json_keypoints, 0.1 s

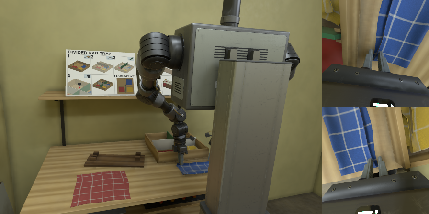R 432 -195 24, -1 35 -94, 100 3 0, 16. L 423 4 22, 0 -10 -100, -100 -2 0, 16. Base. Camera -667 417 614, 95 -24 -22, -24 -97 4
{"right": {"points": [433.2, -236.5, 136.6, 414.1, -195.5, 24.0, 450.2, -194.5, 24.0]}, "left": {"points": [423.2, 15.9, 141.3, 405.2, 3.5, 22.0, 441.4, 4.4, 21.9]}, "base": [0.0, 0.0, 0.000]}

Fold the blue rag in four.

{"right": {"points": [443.8, -232.3, 174.2, 424.4, -192.0, 61.4, 460.4, -190.5, 61.5]}, "left": {"points": [430.8, 16.3, 158.5, 413.0, 3.9, 39.1, 449.2, 4.8, 39.1]}}
